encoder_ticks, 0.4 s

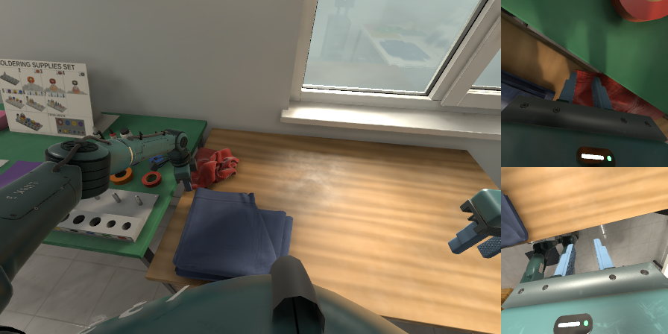R joints 69 84 -66 131 -90 94 47, 318 -332 1041, -1 -1 -100, 0 -100 1, 36. L joints 68 24 -102 33 97 -61 -60, 581 315 775, 0 0 -100, 94 35 0, 29. Torso joints 466. Base. Head 9 46. Camera 108 12 1395, 69 11 -72, 15 -99 0
2835,3000,1294,3540,1027,3121,2586,36,2817,2323,882,2422,3155,1355,1361,29,466,0,0,2048,2147,2570

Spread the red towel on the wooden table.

2836,2998,1294,3539,1027,3123,2586,36,2812,2321,882,2419,3156,1358,1359,22,465,0,0,2048,2145,2569
